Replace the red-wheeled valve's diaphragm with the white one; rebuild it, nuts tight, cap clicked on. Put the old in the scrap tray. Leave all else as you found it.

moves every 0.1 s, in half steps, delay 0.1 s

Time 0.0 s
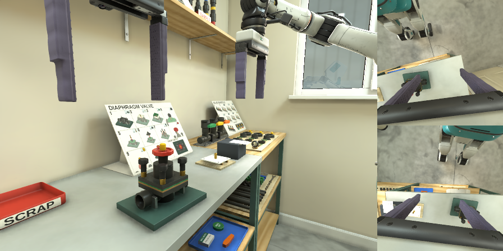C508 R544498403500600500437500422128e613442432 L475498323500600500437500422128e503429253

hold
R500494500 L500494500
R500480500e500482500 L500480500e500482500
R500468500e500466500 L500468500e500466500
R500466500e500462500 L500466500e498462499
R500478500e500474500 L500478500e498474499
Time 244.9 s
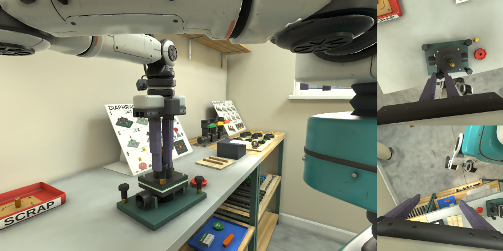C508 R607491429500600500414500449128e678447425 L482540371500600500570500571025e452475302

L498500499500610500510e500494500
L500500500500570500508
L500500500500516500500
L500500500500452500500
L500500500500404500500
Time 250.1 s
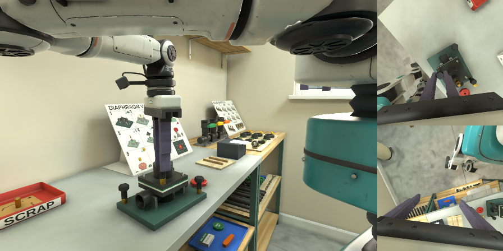C508 R607491429500600500414500449128e678448425 L482541371501600500463501593024e452475302

L498500499502602501500
L498500499502586501500
L498500499502568501500
L498500499502550501500
L498500499500528500500
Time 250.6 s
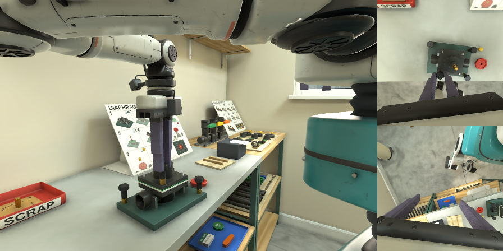C508 R607491429500600500414500449128e678447425 L482541371500600500546500589025e453475302

L498500499500512500500
hold
hold
L500500497500502500510
hold
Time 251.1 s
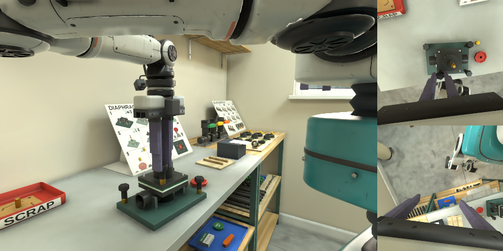C508 R607491429500600500414500449128e678447425 L482541371500600500557500583024e453475302

hold
hold
L500488503500494500500
L500470503500484500500
Re501500498 L502448501500466500500e499476504
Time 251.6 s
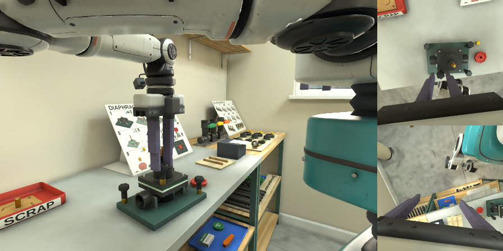C508 R607491429500600500414500449128e678448425 L482539371500600500554500584035e453475302

L500428500500446500500
L501426508500434500500
L500442523498432499500
L500468544498432499500
L502490568500428500500
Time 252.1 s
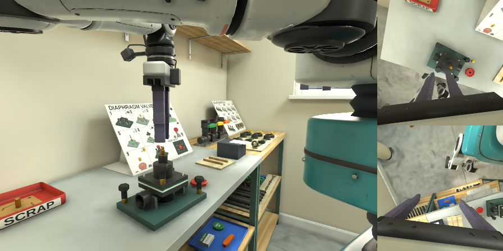C508 R607491429500600500414500449128e678447425 L482522375500600500503500600035e452469305

L503506585500424500500
L506516595500420500500e516494585
L504524593500418500500e520496580
L503532585502418501500e522504572
L502544568502416501500e519514553
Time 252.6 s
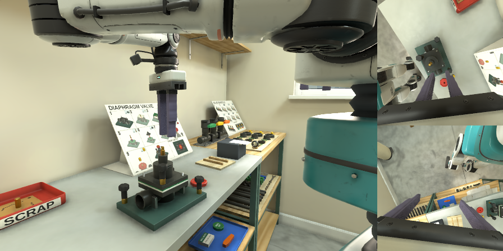C508 R607491429500600500414500449128e678447425 L483525398500600499435501576035e456468327

L500558554503416500500e516520541
L500570541503418500500
L501580524500420500500
L500576513502430501500
L499562504502446501500
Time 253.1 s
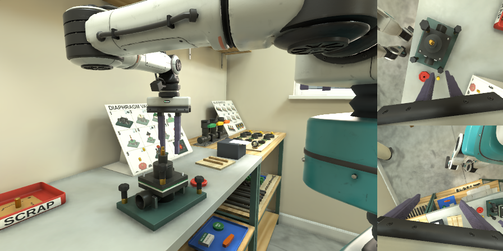C508 R607491429500600500414500449128e678447425 L483543409500600499401500510035e460474338

L500544500503462500500
L500526500501476498500
L500514500500488500500
hold
hold
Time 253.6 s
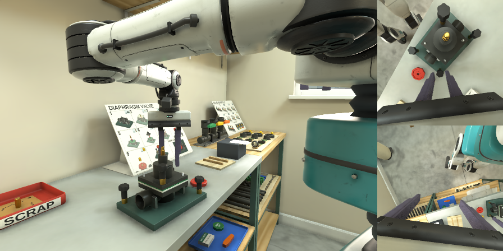C508 R607491429500600500414500449128e678447425 L483552410500600500401500483035e461479338

hold
L500510500
L500520500
L500520500
L500514500500500500481
hold
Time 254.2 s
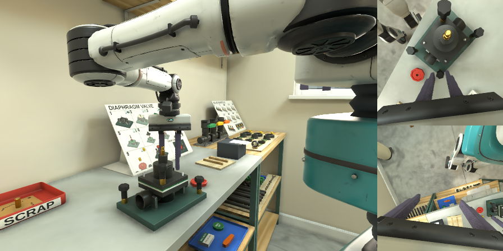C508 R607491429500600500414500449128e678447425 L483555410500600500401500484035e461481338

hold
hold
hold
hold
L500498500500498500500
L500486500500490500500
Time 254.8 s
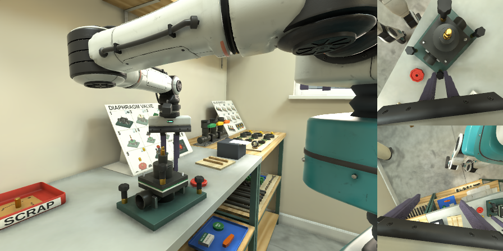C508 R607491429500600500414500449128e678447425 L483556410500600500401500484024e461481338

L500472500500474500500
L500454500500446500500e497476497
L500442500500422500500e497468500
L500434500498408499500
L500432497498400499500
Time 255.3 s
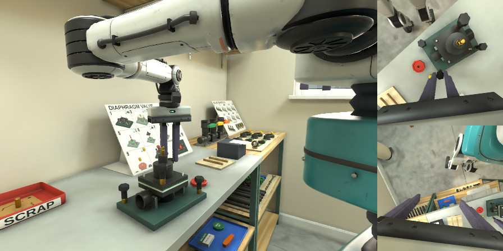C508 R607491429500600500414500449128e678447425 L483547410500600501415500448024e460477338

L498436493500398500500
L495446483500398500500
L489464463498398499500e485482465
L485480449500400497500e479488450
L486500450500404500500e482498455
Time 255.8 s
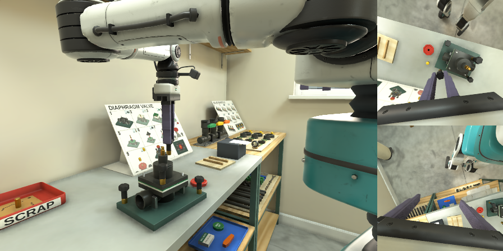C508 R607491429500600500414500449128e678448425 L482531406500600500492500400024e459471334

L489516463500410500500e488506464
L494528479498426499500e492512478
L498530493498444499500e498512493
L501522498500464500500
L500512500500480500500
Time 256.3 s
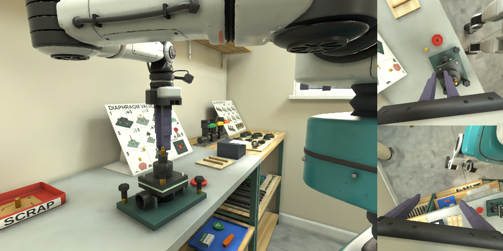C508 R607491429500600500414500449128e678447425 L479536397500600500562500422024e456472326

L500506500500492500500
hold
hold
hold
L500502500
L500504500
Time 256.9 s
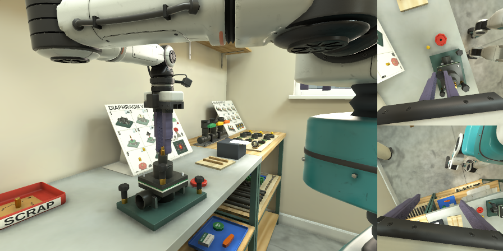C508 R607491429500600500414500449128e678447425 L480537397500600500569500428024e456473326

L498506499
L498508499
L500508500
L500506500
hold
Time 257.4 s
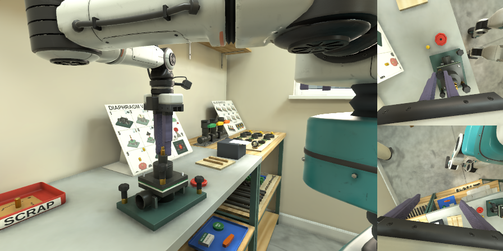C508 R607491429500600500414500449128e678447425 L480539397500600500569500428024e456474326

hold
L498500499500548500500
L500500497499598502500
L500500497499618502500e500498500
L498500499500620500500
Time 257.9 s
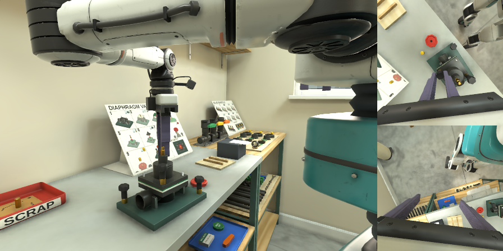C508 R607491429500600500414500449128e678447425 L480539397500600500529500404024e456474326

L498500499500620500500
L498500499502618501500e500496503
L498500499502618501500
L498502499502620501500
L498502499502620501500e500496500
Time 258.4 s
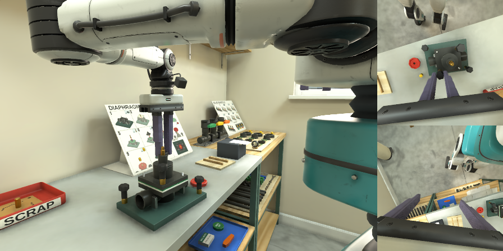C508 R607491429500600500414500449128e678448425 L480539397500600500427500432024e456474326

L498502499502620501500
L498502499500620500500
L498500499500620500500
L498500499500618500500e500498500
L498500499500618500500
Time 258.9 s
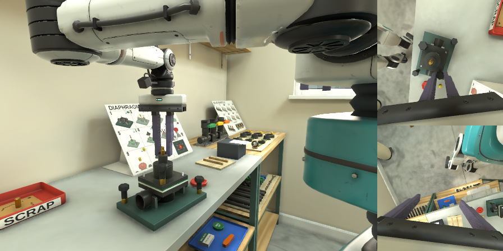C508 R607491429500600500414500449128e678447425 L480539397500600500407500537024e456474326

L498502499500620500500
L498502499500620500500e500496503
L498500499502620501500
L498500499502620501500
L498500499499618502500
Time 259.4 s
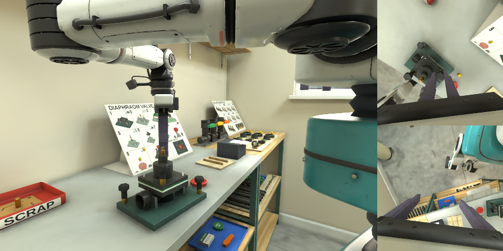C508 R607491429500600500414500449128e678448425 L480539397501600500493500600024e455473326

L500500497500618503500e500498500
L500500497502620501500
L500502497500620500500
L500502497500620500500e500496503
L500502497500612500510
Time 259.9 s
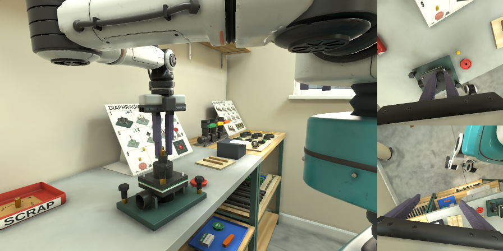C508 R607491429500600500414500449128e678447425 L480540397500600500586500550024e456474326

L498502499500568500508
L500502497500514500500
L500500500500452500500
L502498501500406500500
L502500501500386500500e500494503
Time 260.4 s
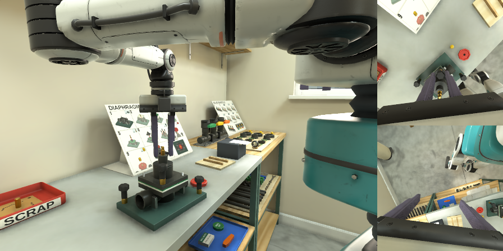C508 R607491429500600500414500449128e678448425 L479540397500600500593500536032e455474326

L500500500500382500500
L500498500500380500500
L500500500501380498500
L500500500501382498500
L500500500498382499500e500496503
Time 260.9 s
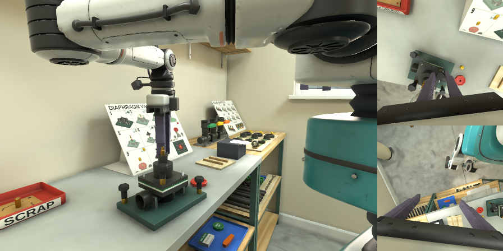C508 R607491429500600500414500449128e678447425 L480540397500600500509500600032e455474326

L500500500498382499500
L500500500500380500500
L500500500500380500500
L500500500500382500500e500498500
L500500500500382500500
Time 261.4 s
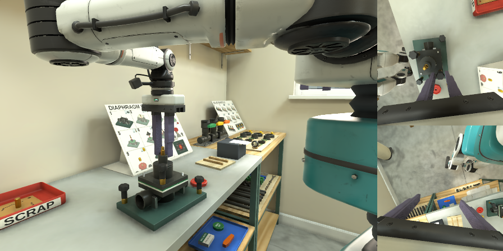C508 R607491429500600500414500449128e678448425 L480540397500600500415500552032e455474326

L500500500500382500500
L500500500498382499500e500498503
L500500500500380497500
L500498500501380498500
L500500500500382500500
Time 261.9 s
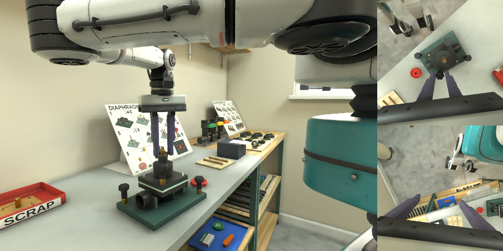C508 R607491429500600500414500449128e678448425 L480540397500600500416500446032e455474326

L500500500500382500500e500494503
L502500501500382500500
L500500500500380500500
L500502500500380500500
L500500500501382498500e500498500
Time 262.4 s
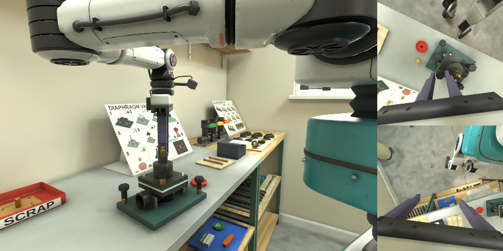C508 R607491429500600500414500449128e678448425 L480540397499600500511500401032e456474326

L500498500501390498484
L500500500500430500500
L500502500500472500500
hold
hold
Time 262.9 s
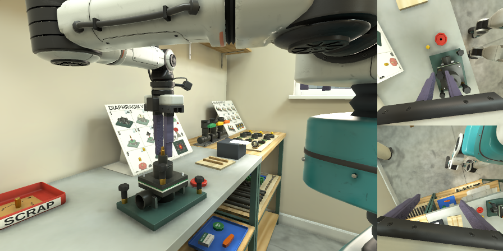C508 R607491429500600500414500449128e678447425 L480540397500600500570500428026e456474326

hold
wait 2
L500500500500550500500
L500500500500600500500
L500500500500618500500e500498500
L501500498500618500500
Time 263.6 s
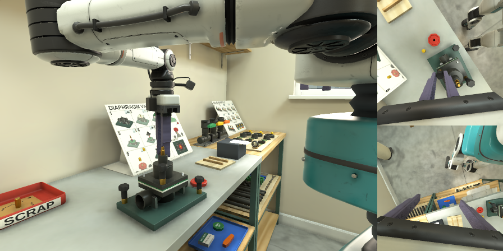C508 R607491429500600500414500449128e678447425 L480540397500600500539500408025e456474326

L501500498500620500500
L501500498500620500500e500496503
L501500498500620500500
L501500498500620500500
L500500497500620500500
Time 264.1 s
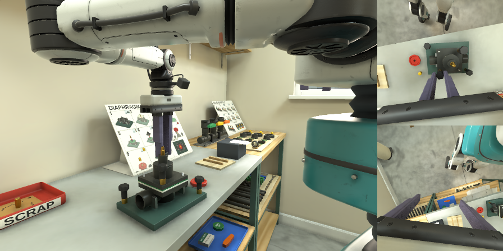C508 R607491429500600500414500449128e678448425 L480540397500600500434500424025e456474326

L500500497502620501500e500496500
L500500497502618501500
L500500497500618500500
L500500497499620502500
L500500497500620503500e500496500
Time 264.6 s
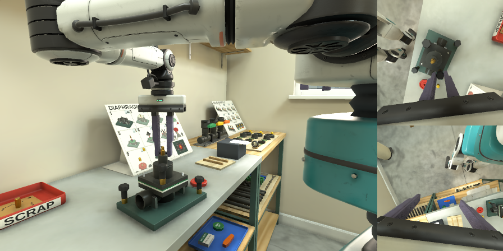C508 R607491429500600500414500449128e678447425 L480540397501600500403501526025e456474326

L500500497500620500500
L500500497502620501500
L498500499500620503500e500496503
L498500499502618501500
L498500499502618501500
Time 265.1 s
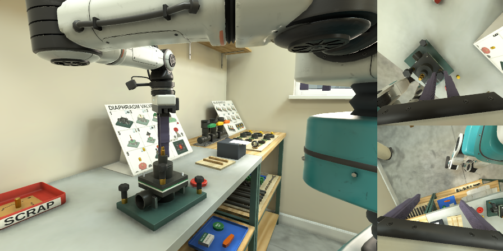C508 R607491429500600500414500449128e678447425 L480540397500600500482500598025e456473326

L498500499502620501500
L498500499502620501500e500498500
L498500499502620501500
L498500499502620501500
L498500499502610501510e498494496
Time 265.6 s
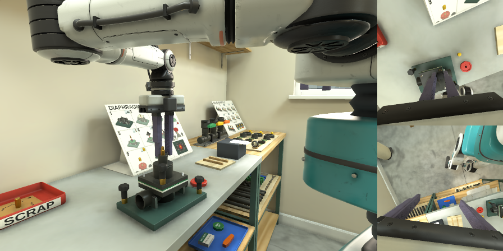C508 R607491429500600500414500449128e678447425 L480540397500600499580500559025e456474326

L498500499500568500508
L498500499500516500500
L500498500500454500500
L502498501500404500500
L502500501500384500500
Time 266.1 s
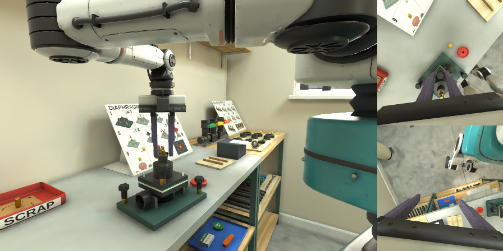C508 R607491429500600500414500449128e678447425 L479540397500600499597500526033e456473326

L500502500500382500500e500500500
L500500500500382500500
L500498500500380500500
L500500500500380500500e500498503
L500500500500382500500
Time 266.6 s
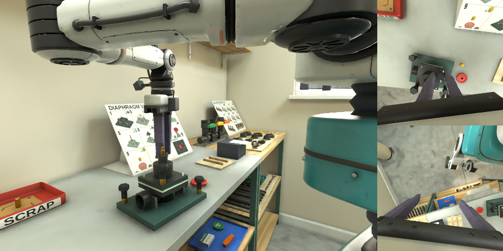C508 R607491429500600500414500449128e678447425 L480540397500600500520500598033e456474326

L500500500500382500500
L500500500500380500500
L500500500500380500500e500498500
L500500500500382500500
L500500500500382500500
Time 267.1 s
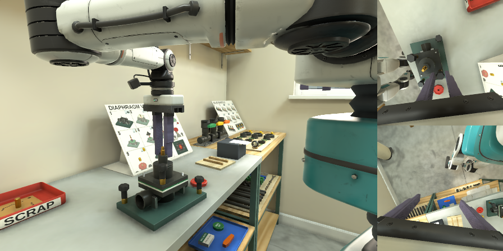C508 R607491429500600500414500449128e678447425 L480540397500600500421500561033e455474326

L500500500498382499500e500498503
L500500500500382497500
L500500500501380498500
L500500500500380500500
L500500500500382500500e500494503
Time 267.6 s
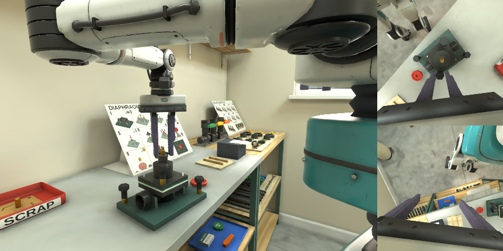C508 R607491429500600500414500449128e678448425 L480540397500600500410500456033e455474326

L500500500500382500500
L500498500500382500500
L500500500498382499500
L500500500501380498500
L500500500501380498500e500496500
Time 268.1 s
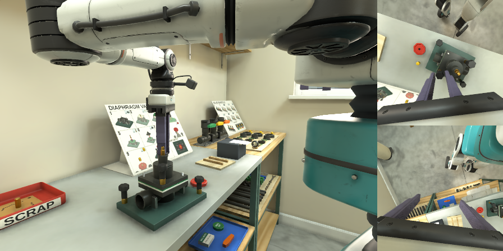C508 R607491429500600500414500449128e678448425 L480540397500600500499500400033e456474326

L500500500500390500483
L500500500500430500500
L500500500500472500500
L500500500
hold
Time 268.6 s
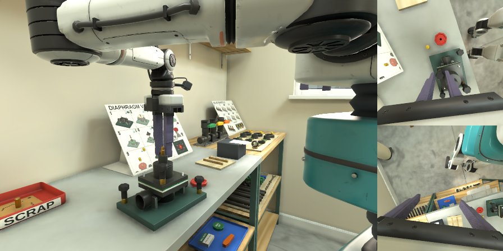C508 R607491429500600500414500449128e678447425 L479540397500600500569500428033e456474326

hold
hold
hold
L500500500500550500500
L500500500500600500500
L501500498500618500500e500498500
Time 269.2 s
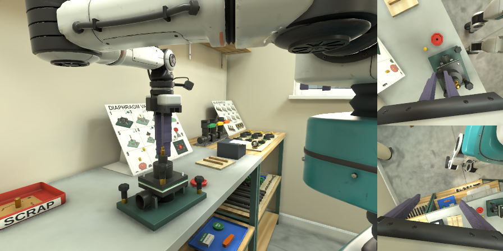C508 R607491429500600500414500449128e678447425 L479540397500600500549500413025e456474326

L501500498500620500500
L501500498500620500500
L501500498500620500500e500496503
L501500498500620500500
L501500498500618500500
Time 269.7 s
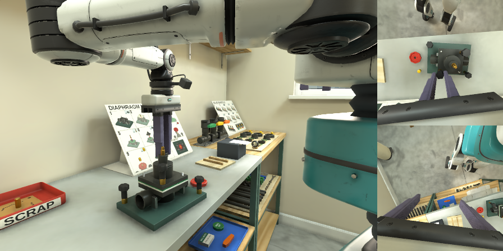C508 R607491429500600500414500449128e678447425 L479540398500600500443500418025e456474326

L503500497500618500500
L501500496500620500500e500496500
L501500496500620500500
L500500497500620500500
L500500497500620500500e498496496
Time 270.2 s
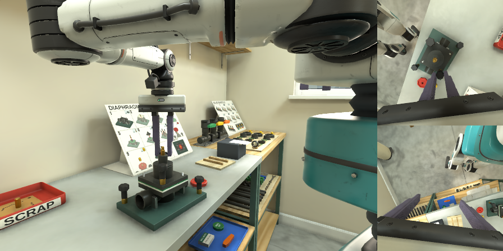C508 R607491429500600500414500449128e678447425 L480540398500600500401500515025e456474326

L500500497502620501500
L498500496502618501500
L498500496502618501500
L497500497502620501500e500498500
L497500497502620501500
